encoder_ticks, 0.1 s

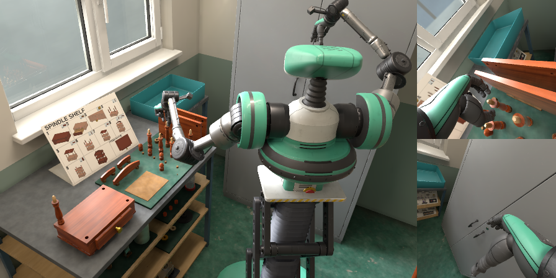R joints 113 37 -74 79 -103 94 -140, 556 -169 570, 0 0 -100, 100 0 0, 96, tips 15 -12 123, 21 106 124, 4 106 125, -13 107 122, -28 104 102. L joints 19 41 8 83 29 -71 13, 523 522 169, 0 1 -100, -92 -40 0, 36, tips 15 -22 124, 24 -73 126, 6 -73 125, -10 -40 66, -22 -39 60. Torso joints 367. Base. Camera -993 400 1112, 82 -5 -57, -4 -100 3
3333,2468,1209,2951,874,3120,458,96,15,-12,123,21,106,124,4,106,125,-13,107,122,-28,104,102,2260,2513,2138,2996,2376,1241,2191,36,15,-22,124,24,-73,126,6,-73,125,-10,-40,66,-22,-39,60,367,0,0,2048

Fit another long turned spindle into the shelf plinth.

3333,2468,1209,2951,874,3120,458,96,15,-12,123,21,106,124,4,106,125,-13,107,122,-28,104,102,2247,2501,2135,2980,2368,1272,2189,36,15,-22,124,24,-73,126,6,-73,125,-10,-40,66,-22,-39,59,367,0,0,2048
